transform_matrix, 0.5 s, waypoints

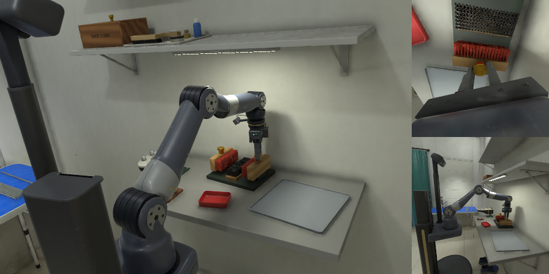R 653 -175 120, 0 0 -100, 99 12 0, 30. Base. Camera -600 -501 697, 86 37 -35, 36 -93 -11
matrix: -0.116 0.993 -0.002 0.653 0.993 0.116 -0.002 -0.175 -0.002 -0.002 -1.000 0.120; gripper: 0.030
base: 0.000 0.000 0.000

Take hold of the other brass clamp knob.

matrix: 0.844 0.536 -0.005 0.653 0.536 -0.844 0.001 -0.174 -0.004 -0.004 -1.000 0.120; gripper: 0.000
base: 0.001 0.001 0.000
